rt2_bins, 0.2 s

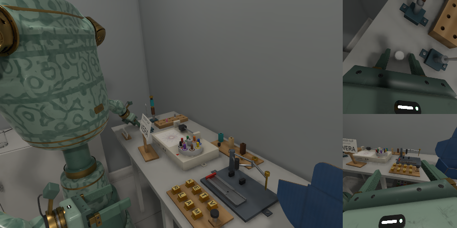R 298 -256 175, 65 76 -8, 75 -61 25, 110. L 50 548 19, 31 52 -80, 86 -52 0, 50. Base. Camera 543 -630 543, -19 92 -35, 98 18 -8

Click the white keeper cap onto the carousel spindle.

0 128 128 128 128 128 128 0 128 128 128 128 128 128 231 128 128 128
